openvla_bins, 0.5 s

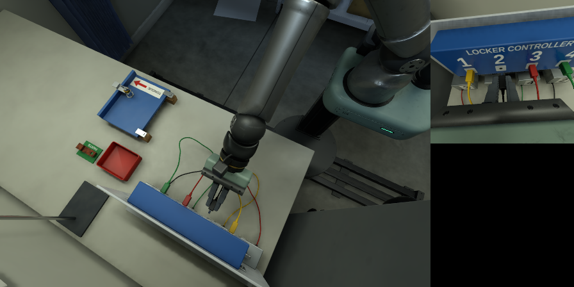R -4 155 554, -34 86 38, -88 -43 20, 13. Camera 733, -5 -34 -94

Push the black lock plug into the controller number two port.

128 133 129 128 128 128 0
